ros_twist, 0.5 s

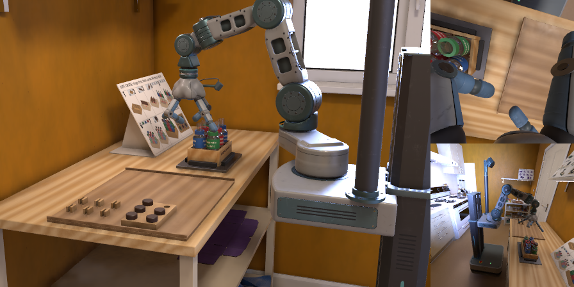R 509 -190 967, 1 -1 -100, 50 86 0, 38, tips 0 -29 127, 124 0 138, 0 29 127, -124 0 138. Base. Camera -69 1365 1331, 29 -93 -25, -95 -30 1

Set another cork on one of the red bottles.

twist: {linear: {x: -0.010, y: 0.241, z: -0.044}, angular: {x: 0.01, y: 0.00, z: -0.02}}
gripper: {position: 0.038}
thumb: {thumb_x: 0.000, thumb_y: 0.000, thumb_z: 0.000}
index: {index_x: 0.000, index_y: 0.000, index_z: 0.000}
middle: {middle_x: 0.000, middle_y: 0.000, middle_z: 0.000}
ring: {ring_x: 0.000, ring_y: 0.000, ring_z: 0.000}
cmd_vel: {linear: {x: 0.000, y: 0.000}, angular: {z: 0.000}}
